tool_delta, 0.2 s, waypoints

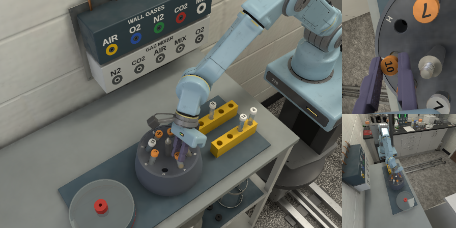R 10 840 515, -24 80 -55, -56 35 75, 19. Base. Camera 966, -1 79 61, 100 1 0

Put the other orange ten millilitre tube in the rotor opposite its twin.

R499500502500500500481
